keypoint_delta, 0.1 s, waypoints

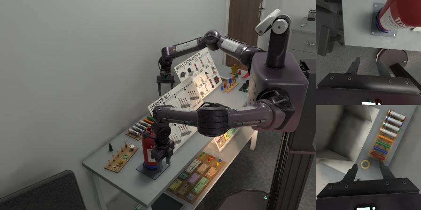R -11 930 1565, -5 94 -34, -99 0 16, 66. L -34 933 933, 1 100 0, 63 0 78, 50. Base. Camera 1084, -4 54 84, 100 7 0

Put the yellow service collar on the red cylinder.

R524573508483502492485495503 L500500500500501500500501500 B500500500
